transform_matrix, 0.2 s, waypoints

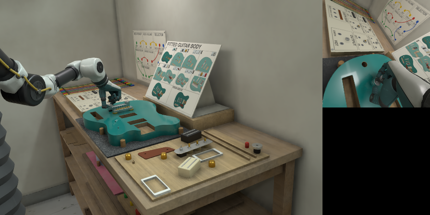R 634 -141 908, 0 0 -100, 100 0 0, 14, tips 16 27 106, 17 67 108, 7 44 71, -10 40 63, -21 39 57. Base. Camera -400 -835 1272, 88 38 -30, 38 -92 -7
matrix: 0.000 1.000 0.000 0.634 1.000 0.000 -0.005 -0.141 -0.005 0.000 -1.000 0.908; gripper: 0.014; thumb: 0.016 0.027 0.106; index: 0.017 0.067 0.108; middle: 0.007 0.044 0.071; ring: -0.010 0.040 0.063; little: -0.021 0.039 0.057
base: 0.000 0.000 0.000

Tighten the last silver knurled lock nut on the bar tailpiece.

matrix: -0.158 0.987 0.003 0.634 0.987 0.158 0.000 -0.142 0.000 0.003 -1.000 0.909; thumb: 0.017 0.026 0.106; index: 0.018 0.068 0.108; middle: 0.006 0.044 0.073; ring: -0.010 0.041 0.064; little: -0.021 0.039 0.059
